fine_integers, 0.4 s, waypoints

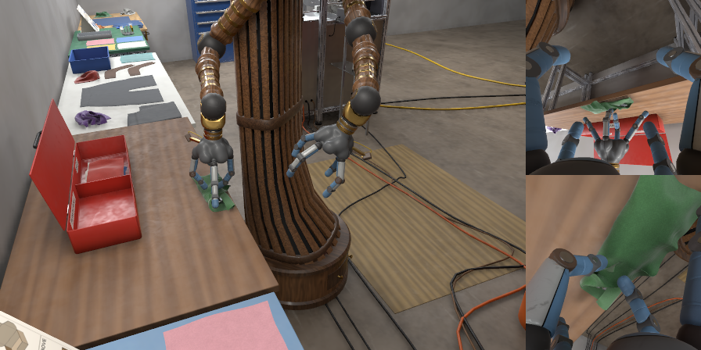R -48 -593 897, -8 -7 -99, 79 61 -11, 28, tips 0 -25 178, 140 0 163, 0 22 177, -140 0 163. L 272 -496 973, -49 -15 -86, 79 -50 -36, 160, tips 0 89 179, 90 0 179, 0 -90 179, -90 0 179. Base. Camera 654 -1505 1599, -42 75 -51, 88 47 -3
-4771,-59315,89720,-13602,-27780,1491,2811,0,-2541,17796,14031,-4,16255,4,2229,17687,-14038,-4,16250,27219,-49577,97253,-24950,-15041,7805,15965,0,8937,17855,8958,9,17893,0,-8988,17872,-9013,-4,17905,0,0,0

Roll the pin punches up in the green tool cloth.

-4764,-59316,88592,-13612,-27782,1498,1624,0,-2069,17588,14398,-5,15945,4,1750,17486,-14402,-4,15942,27231,-49590,97244,-24933,-15062,7806,15949,0,8957,17851,9019,9,17837,0,-8939,17846,-9023,-4,17850,-7,-11,-2
